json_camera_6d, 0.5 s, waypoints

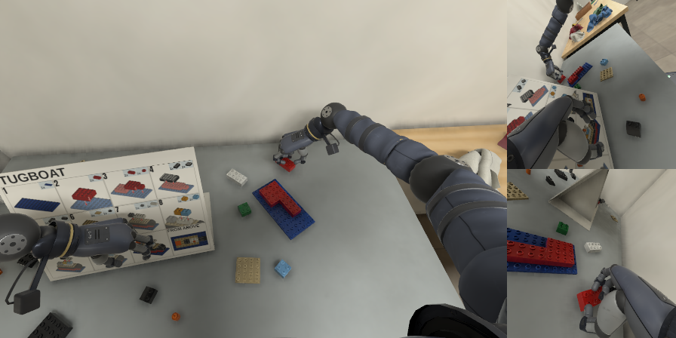R 120 -18 811, 0 60 80, -100 1 -1, 15, tips 18 25 107, 18 67 108, 6 43 70, -10 41 62, -21 40 56. L -278 202 542, 0 60 80, -92 31 -24, 43, tips 15 -17 124, 24 -75 125, 6 -76 126, -10 -40 66, -21 -39 60. Base. Camera 666, 0 -61 -80
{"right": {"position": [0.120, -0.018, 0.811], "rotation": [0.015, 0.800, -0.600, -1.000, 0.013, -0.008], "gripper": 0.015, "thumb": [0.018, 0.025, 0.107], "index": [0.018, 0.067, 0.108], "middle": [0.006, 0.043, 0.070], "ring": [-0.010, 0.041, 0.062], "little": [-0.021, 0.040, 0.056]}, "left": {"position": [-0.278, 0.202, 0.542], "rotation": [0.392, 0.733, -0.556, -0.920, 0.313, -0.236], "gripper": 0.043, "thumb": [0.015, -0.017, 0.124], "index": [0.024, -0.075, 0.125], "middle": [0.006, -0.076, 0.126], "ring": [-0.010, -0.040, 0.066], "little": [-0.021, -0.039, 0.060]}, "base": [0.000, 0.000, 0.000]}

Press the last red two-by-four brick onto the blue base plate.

{"right": {"position": [0.107, 0.036, 0.724], "rotation": [-0.078, 0.793, -0.604, -0.997, -0.062, 0.046], "gripper": 0.001, "thumb": [0.018, 0.032, 0.104], "index": [0.019, 0.059, 0.105], "middle": [0.006, 0.044, 0.067], "ring": [-0.010, 0.042, 0.060], "little": [-0.021, 0.040, 0.055]}, "left": {"position": [-0.277, 0.202, 0.542], "rotation": [0.388, 0.734, -0.558, -0.922, 0.309, -0.234], "gripper": 0.043, "thumb": [0.014, -0.018, 0.124], "index": [0.024, -0.076, 0.125], "middle": [0.006, -0.076, 0.126], "ring": [-0.010, -0.040, 0.066], "little": [-0.021, -0.039, 0.060]}, "base": [0.000, 0.000, 0.000]}
